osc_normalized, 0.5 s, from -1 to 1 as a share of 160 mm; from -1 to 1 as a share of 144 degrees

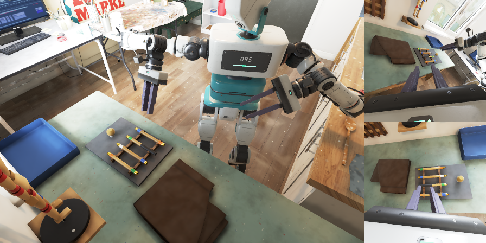R 401 -388 1049, 49 -13 -86, -57 -80 -19, 29. L 407 -3 1105, 20 -86 -46, -61 -48 63, 40. Base. Camera 971 -147 1612, -68 -11 -73, -15 99 -1

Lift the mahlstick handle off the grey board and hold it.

[0.008, -0.075, -0.165, 0.077, -0.002, -0.160, 0.55, 0.041, -0.035, -0.031, -0.008, 0.009, 0.000, 0.38, 0.000, 0.000, 0.000]
